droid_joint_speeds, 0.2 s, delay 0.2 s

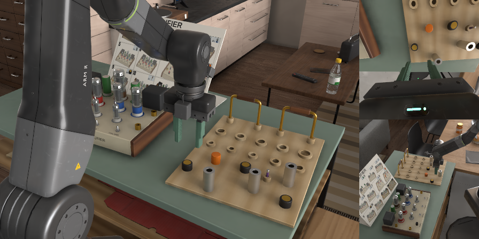R joints -59 26 101 0 53 1, 319 310 121, 0 0 -100, 85 -52 0, 44. Torso joints 431. Base. Camera 233 -451 610, 7 87 -49, 100 -8 1

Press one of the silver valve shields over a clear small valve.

[0.25, 0.10, 0.06, 0.00, -0.16, -0.25, 0.60, 0.000, 0.000, 0.000, 0.00]
